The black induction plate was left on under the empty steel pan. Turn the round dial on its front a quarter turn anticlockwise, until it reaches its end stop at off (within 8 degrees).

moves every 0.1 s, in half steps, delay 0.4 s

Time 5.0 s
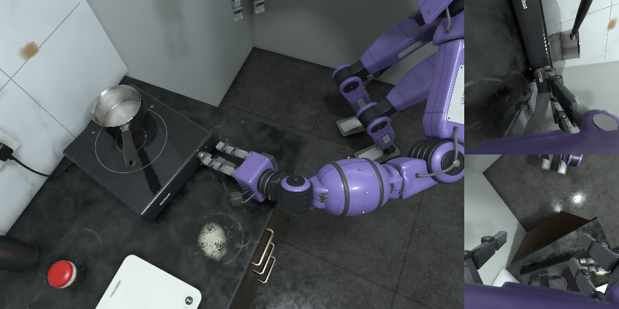C563 R482640429500600500532500405128e486616504 L461697346426536557472407522021e589684331

hold
L500500500500500500490
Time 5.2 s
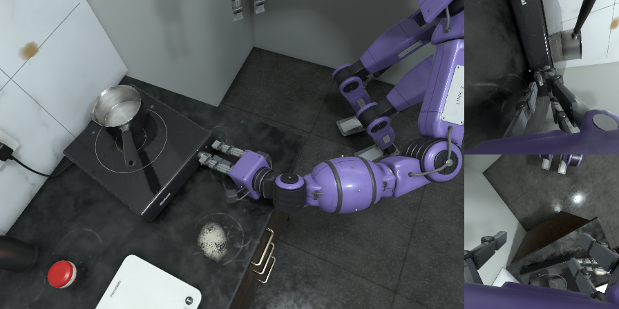C563 R482640429500600500532500405128e486616504 L459698348426536557472407522021e586685333

hold
hold
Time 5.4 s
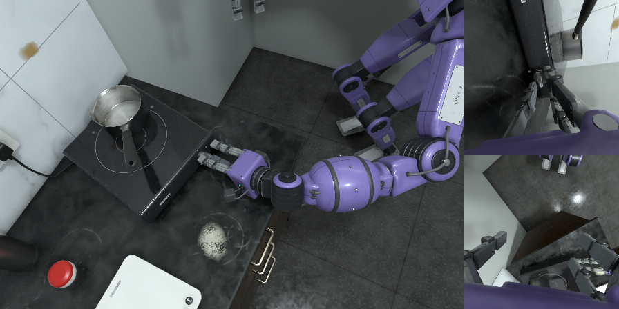C563 R482640429500600500532500405128e486616505 L458698349426536557472407522021e585685333

hold
hold
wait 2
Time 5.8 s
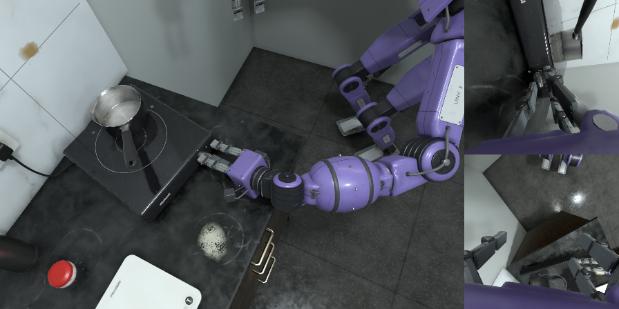C563 R482640429500600500532500405128e486616505 L458698349426536557472407522021e585685333

hold
L500498500512494491500
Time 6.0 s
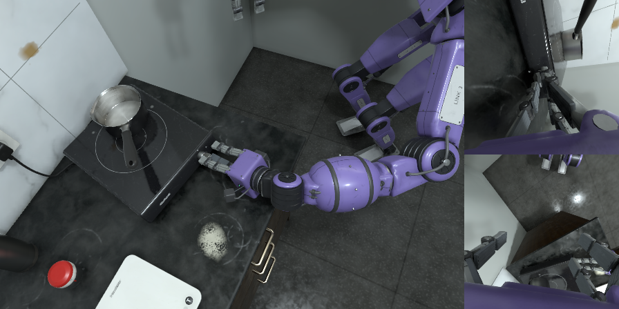C563 R482640429500600500532500405128e486616505 L458698349426536557472407522011e585685333

L500496500524488480500e503486492
L499496502528486477500
L497494501528486477500
L498496499528486477500
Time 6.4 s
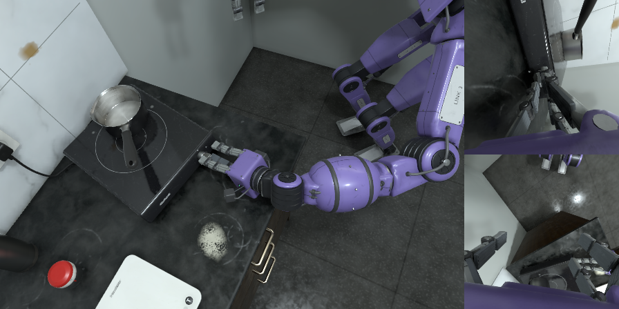C563 R482640429500600500532500405128e486616505 L458698349426536557472407522011e585685333

L498496499527486479500
L498496499527486479500
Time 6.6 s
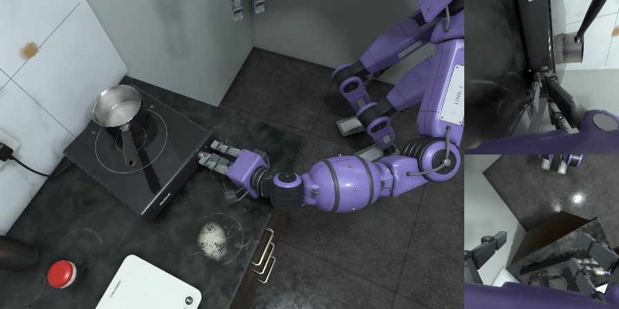C563 R482640429500600500532500405128e486616505 L458698349426536557464407512011e585684332

L498496499528486477500
L497496498528486477500e498486492
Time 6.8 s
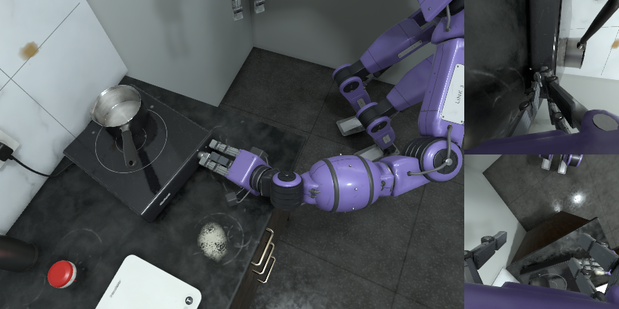C563 R482640429500600500532500405128e486616505 L458697349426536557456410499011e585683332

L497496498527486479500
L497496498529486480500
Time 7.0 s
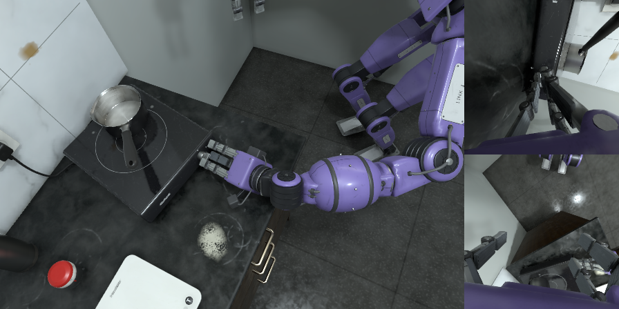C563 R482640429500600500532500405128e486616505 L457697349426536557449415487011e585682331

L497496498530488479500
L497498498528488477500
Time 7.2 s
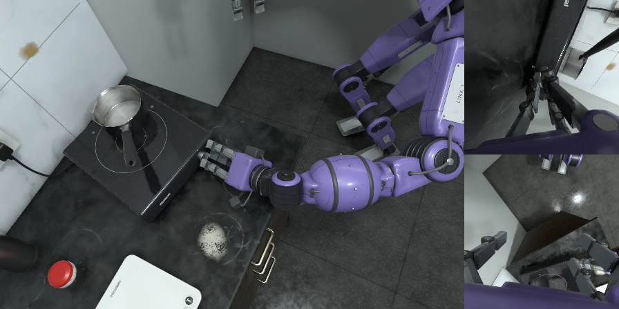C563 R482640429500600500532500405128e486616505 L457697349426536557443422475012e585681331

L497498498527486479500
L498498499527486479500
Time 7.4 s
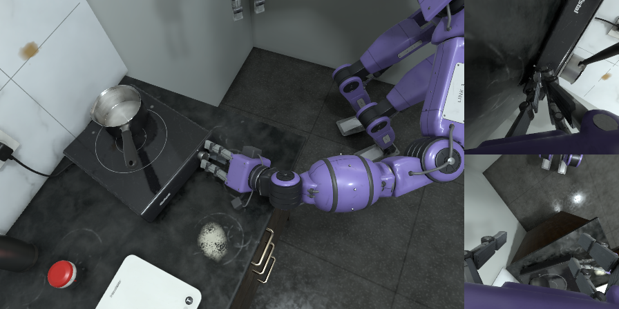C563 R482640429500600500532500405128e486616505 L457696348426536556439430464011e585679330

L497498498528486477500e499484494
L497498498528486477500
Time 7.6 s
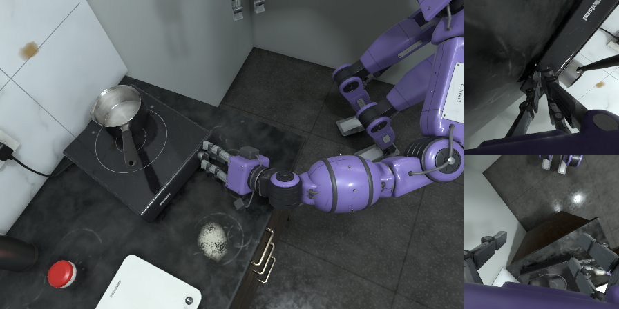C563 R482640429500600500532500405128e486616505 L456696348426535557435440453011e585679330

L498498496527486479500
L498500496528488477500
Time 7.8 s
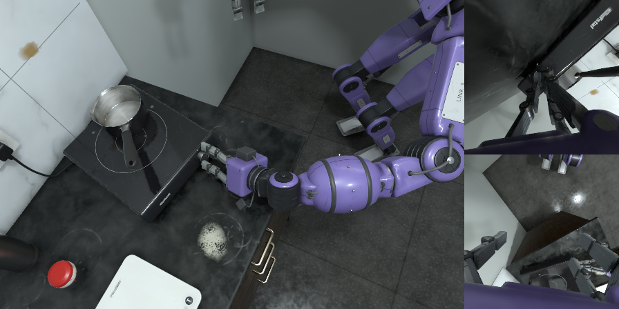C563 R482640429500600500532500405128e486616505 L456696348426535557433451443011e584678330

L498500496528488477500
L498500496528486477500
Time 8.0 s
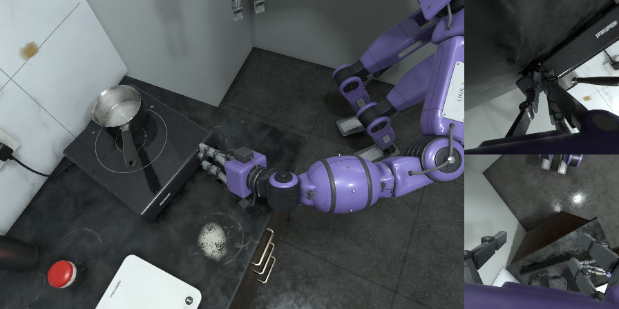C563 R482640429500600500532500405128e486616505 L456695348426536557433464435011e584677329

L498498496526486481500
L498500499515492488500
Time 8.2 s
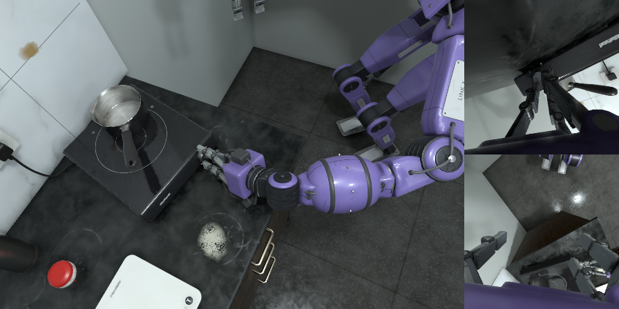C563 R482640429500600500532500405128e486616505 L455695347425535556434477428011e584676329

hold
hold
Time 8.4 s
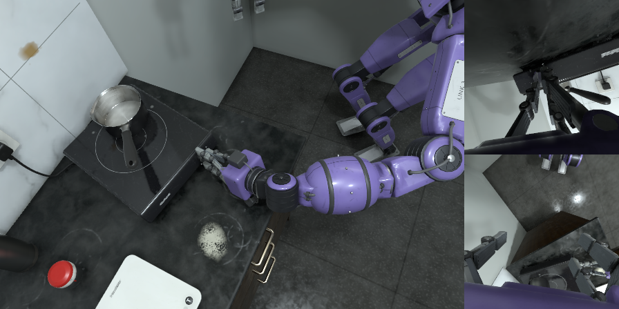C563 R482640429500600500532500405128e486616505 L455695347426536557436491423011e583675328

L501500503500500500514
hold
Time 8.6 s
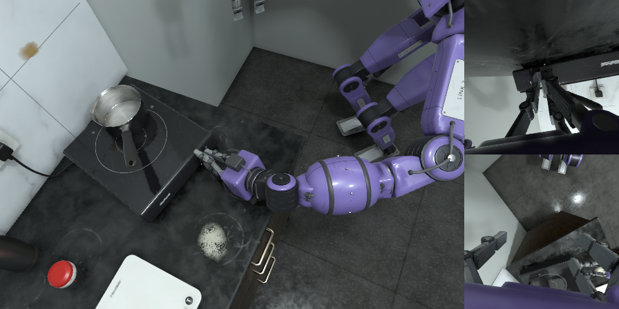C563 R482640429500600500532500405128e486616505 L455695347426535557441504420011e583674328

hold
hold
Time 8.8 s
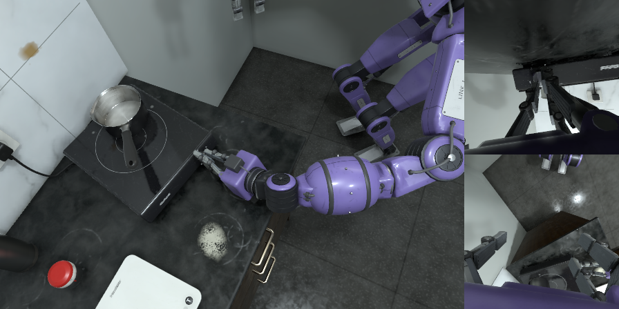C563 R482640429500600500532500405128e486616505 L455695346426536556442506419012e583674328

L500500500
hold
L501498498500500500504
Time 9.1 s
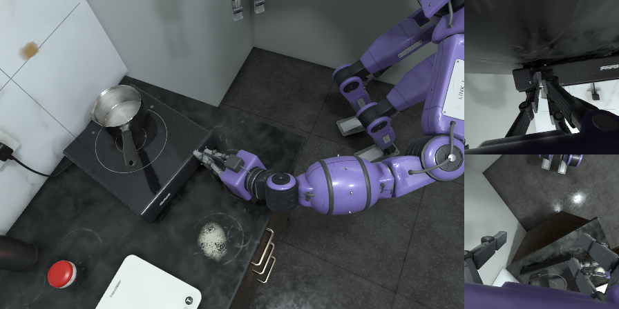C563 R482640429500600500532500405128e486616505 L455695346426536556442506419012e583674328

L510494492
L522488483500500500512
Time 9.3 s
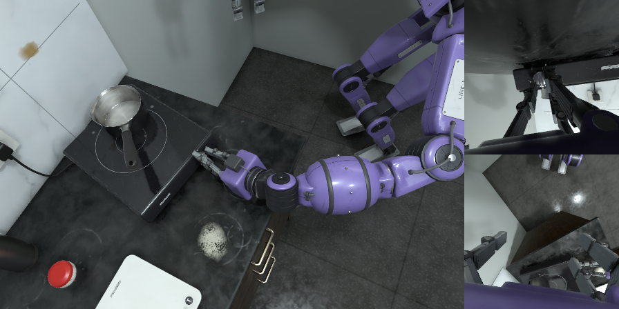C563 R482640429500600500532500405128e486616505 L455695347426536556442507419025e583674328

L536480473e532480482
L547470463500500500517e542474479
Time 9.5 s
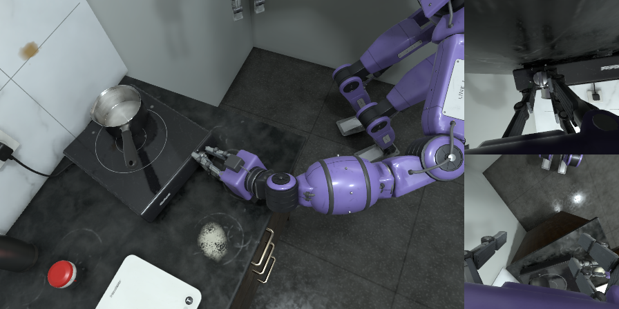C563 R482640429500600500532500405128e486616505 L455695347426536556442507419026e583674328

L554458458e546470479
L554452458500502500511e548466480
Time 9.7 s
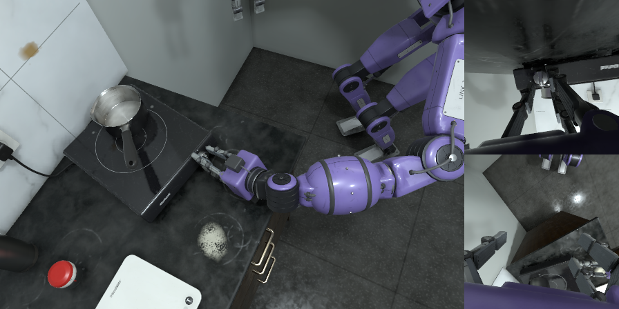C563 R482640429500600500532500405128e486616505 L456695346426536556442507419030e584673328

L546454465e538468484
L536464473
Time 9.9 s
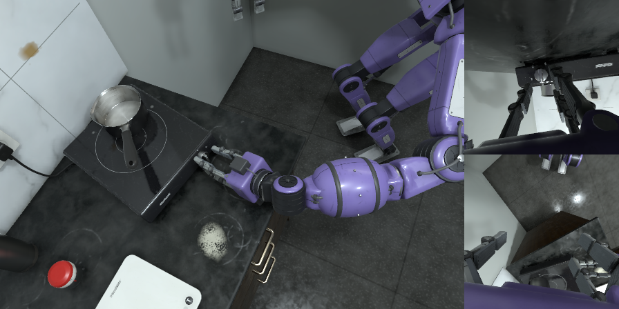C563 R482640429500600500532500405128e486616505 L460693343426536556442507419042e588671326

L518478486
hold
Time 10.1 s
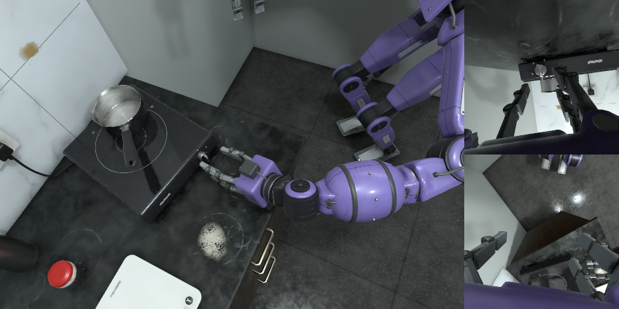C563 R482640429500600500532500405128e486616505 L466688338426536556442506419054e594668323

hold
L498500499
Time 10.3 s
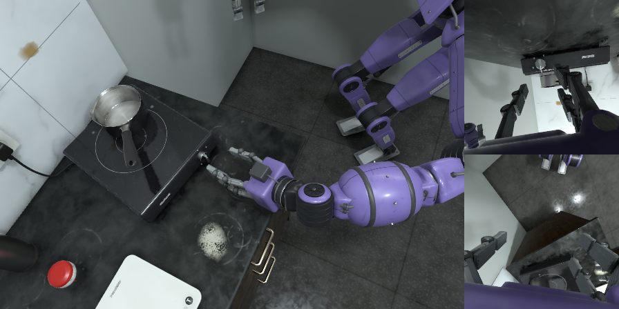C563 R482640429500600500532500405128e486616505 L471683334426536556442506419060e598664321

hold
hold
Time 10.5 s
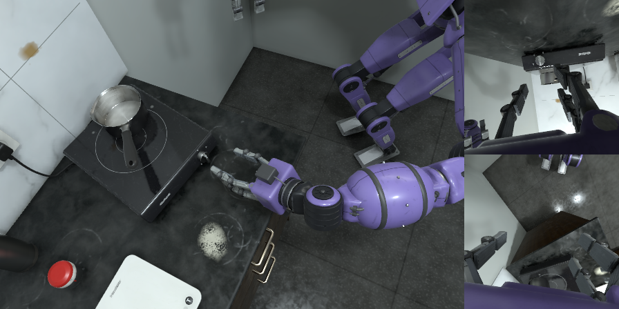C563 R482640429500600500532500405128e486616505 L473680333426536557441506419060e600662321

hold
hold
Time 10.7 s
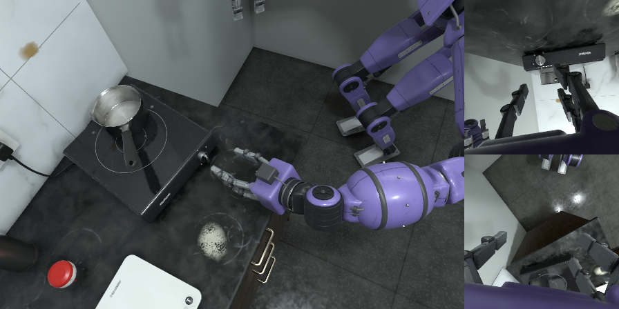C563 R482640429500600500532500405128e486616505 L473680333426536557441506419060e600662321

hold
hold
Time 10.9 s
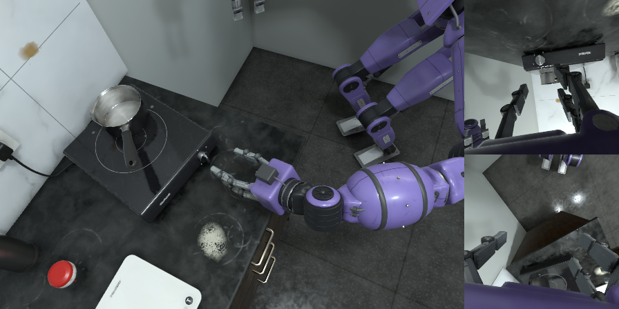C563 R482640429500600500532500405128e486616505 L473680332426536557441506419060e600662321

hold
hold
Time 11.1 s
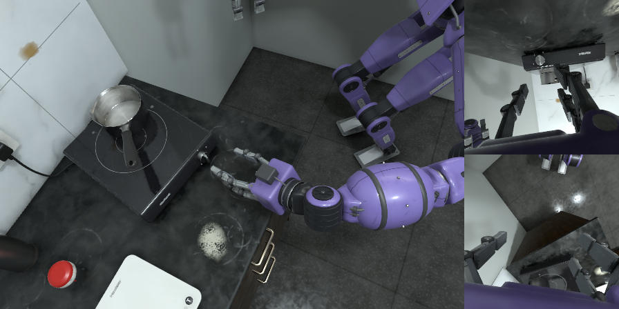C563 R482640429500600500532500405128e486616505 L473680332426536557441506419060e600662321

hold
hold
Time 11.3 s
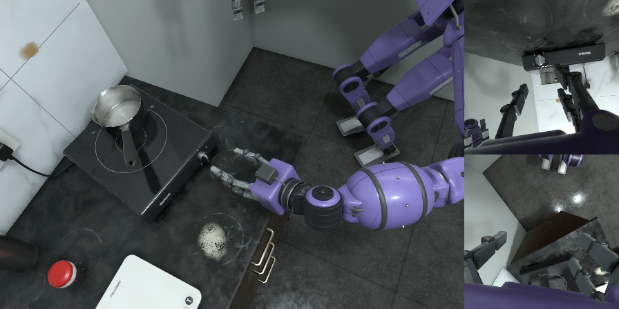C563 R482640429500600500532500405128e486616505 L473680332426536557441506419060e600663321

hold
hold
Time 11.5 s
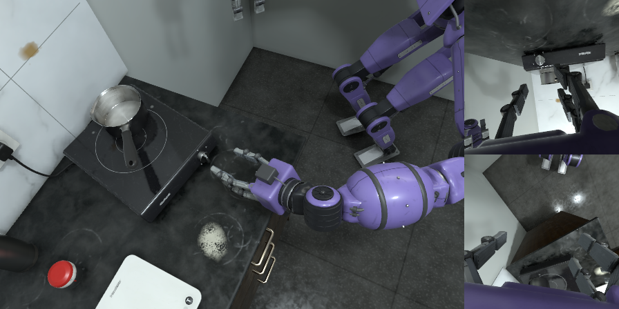C563 R482640429500600500532500405128e486616505 L473680332426536557441506419060e600663321

done
